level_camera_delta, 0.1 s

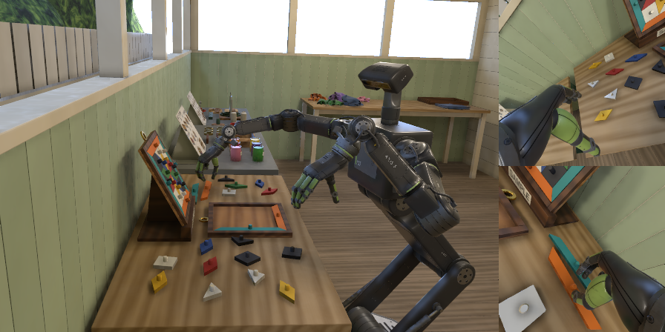R -164 597 1905, 1 100 0, -88 1 -47, 32, tips 15 24 124, 24 70 125, 7 70 125, -10 40 66, -21 39 60. L 190 406 1120, 0 100 0, 97 0 25, 96, tips 15 12 123, 21 -106 124, 4 -106 125, -13 -107 122, -28 -104 102. Base. Camera 666, 1 27 96, 100 -3 0

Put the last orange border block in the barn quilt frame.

R496514509501498501501t500500500i500500500m500500500r500500500l500500500 L500500500500500500500 B500500500
